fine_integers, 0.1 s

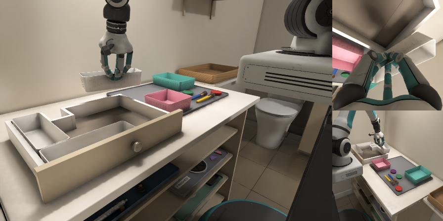R 557 305 952, 23 -6 -97, 94 -26 24, 12, tips 0 -10 146, 9 -2 148, 8 13 147, -8 13 147, -10 -3 147. Base. Camera -16 703 1103, 59 -71 -38, -76 -65 4
55661,30510,95177,23412,17823,2163,1159,0,-1033,14559,937,-211,14764,791,1338,14724,-830,1311,14687,-1007,-270,14687,0,0,0

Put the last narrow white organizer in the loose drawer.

54233,34390,94856,21771,19973,2402,0,0,-677,14387,445,273,14451,582,773,14458,-558,777,14413,-603,31,14423,-15,3,-1
